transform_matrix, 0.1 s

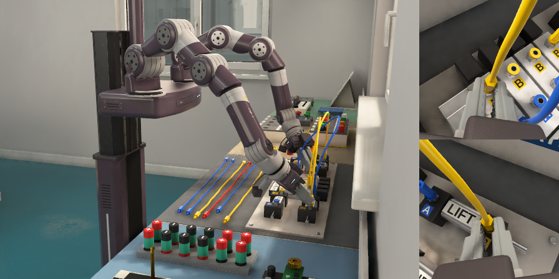R 596 -256 80, 56 42 -71, 61 -79 1, 12. L 573 81 80, 51 -51 -69, -71 -70 0, 12. Base. Camera 715 -1543 559, -30 92 -23, 95 31 0
right matrix: 0.562 0.608 0.561 0.596 0.436 -0.794 0.423 -0.256 0.703 0.007 -0.711 0.080; gripper: 0.012
left matrix: 0.488 -0.712 0.505 0.573 -0.493 -0.702 -0.513 0.081 0.721 0.001 -0.693 0.080; gripper: 0.012
base: 0.000 0.000 0.000

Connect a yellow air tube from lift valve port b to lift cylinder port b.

right matrix: 0.584 0.604 0.542 0.594 0.443 -0.797 0.410 -0.257 0.680 0.000 -0.733 0.069; gripper: 0.000
left matrix: 0.512 -0.709 0.485 0.571 -0.510 -0.705 -0.493 0.082 0.691 0.005 -0.723 0.066; gripper: 0.000
